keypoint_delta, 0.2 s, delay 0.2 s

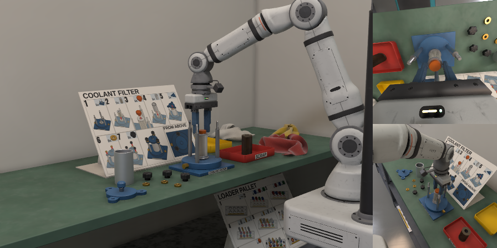R 48 267 1553, 0 100 -1, -73 -1 -68, 41. Camera 401, 0 16 99, 100 1 0

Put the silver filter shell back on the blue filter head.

R496467497503500504496500497
